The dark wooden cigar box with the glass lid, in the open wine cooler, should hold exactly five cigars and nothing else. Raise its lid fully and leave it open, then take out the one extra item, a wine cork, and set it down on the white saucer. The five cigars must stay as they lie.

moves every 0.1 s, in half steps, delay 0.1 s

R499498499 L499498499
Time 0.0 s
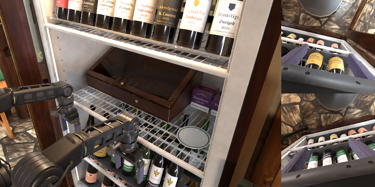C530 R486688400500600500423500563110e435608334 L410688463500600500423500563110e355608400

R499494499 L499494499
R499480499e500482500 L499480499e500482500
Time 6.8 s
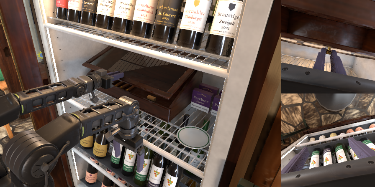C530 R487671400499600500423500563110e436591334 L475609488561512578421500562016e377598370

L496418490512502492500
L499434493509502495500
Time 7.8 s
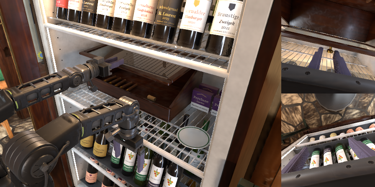C530 R487671400500600500423500563110e436591334 L474593486563504578422500563030e375598370

R500452503514500489500 L478496474
R497464500512500492500 L481496477
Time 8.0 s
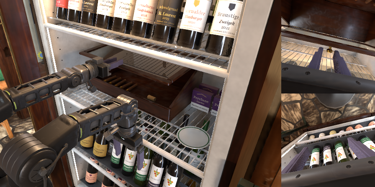C530 R487667401503600504423500563106e435591331 L473593485563504578422500563030e374598369

hold
hold
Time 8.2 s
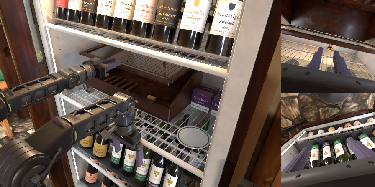C530 R487664400506600508423499563106e434591327 L471592482563504578422500563030e372598367

hold
hold
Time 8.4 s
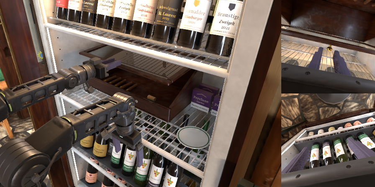C530 R487664401506600508423499563106e434591327 L471593483563504578422500563030e372598367

Le497500503
hold
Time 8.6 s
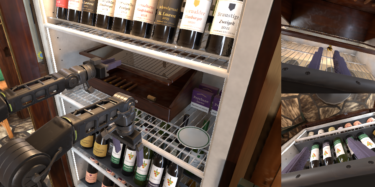C530 R487664401506600508423499563106e434591327 L471593483563504578422500563030e373598367

Le497498503
Le496496504
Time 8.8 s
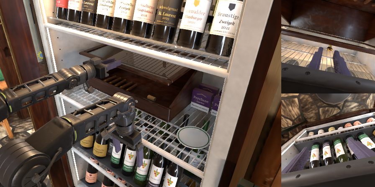C530 R487664401506600508423499563106e434591327 L471593483563504578422500563030e372598367

hold
Le497498503
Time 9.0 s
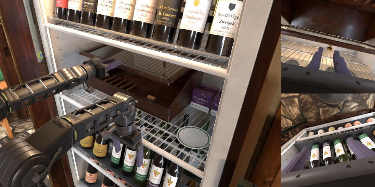C530 R487664401506600508423499563106e434591327 L471593483563504578422500563030e372597367

Le496498504
Le496498504
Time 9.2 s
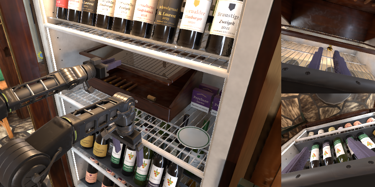C530 R487664401506600508423499563106e434591327 L472593483563504578422500563030e371597368

Le494496505
Le493496507
